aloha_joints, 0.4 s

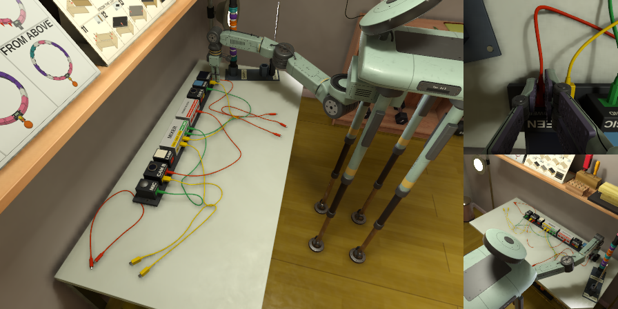R joints 39 102 -97 39 104 -94 -4, 885 -225 55, 1 0 -100, -8 100 0, 10. Torso joints 581. Base. Camera 353 1127 984, 21 -64 -73, -95 -31 -1
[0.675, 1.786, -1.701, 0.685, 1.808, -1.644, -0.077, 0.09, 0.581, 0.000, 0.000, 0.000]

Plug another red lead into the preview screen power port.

[0.684, 1.788, -1.696, 0.701, 1.811, -1.643, -0.069, 0.17, 0.581, 0.000, 0.000, 0.000]
